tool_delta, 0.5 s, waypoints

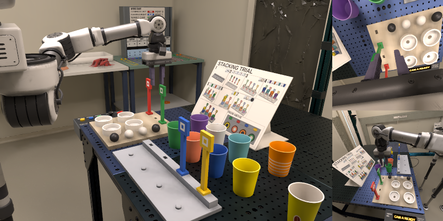R -35 273 1077, 1 100 -1, -87 0 -50, 30. Base. Camera 492, 0 35 94, 100 -1 0

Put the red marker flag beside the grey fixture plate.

R333454500500498500500 B500500500
